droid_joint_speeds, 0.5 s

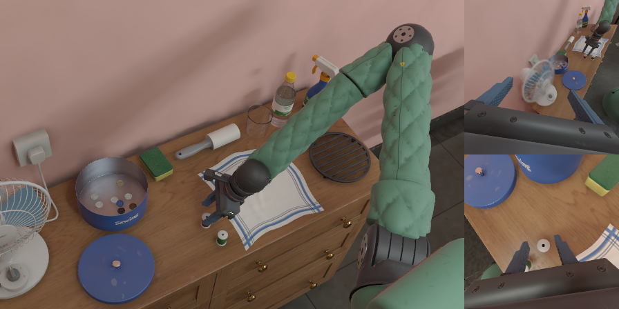R joints -2 105 -30 140 -133 37 53, 503 -443 69, 46 13 -88, 29 -96 1, 50. L joints 78 24 -39 81 102 -87 116, 890 31 527, 3 -82 -57, -86 27 -43, 110. Torso joints 658. Camera 404 420 1476, 5 -61 -79, -96 -23 12

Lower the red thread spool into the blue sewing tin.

[-0.02, -0.08, -0.04, -0.03, -0.10, 0.00, 0.01, 0.54, 0.00, 0.00, 0.00, 0.00, 0.00, 0.00, 0.00, 0.00, 0.000]
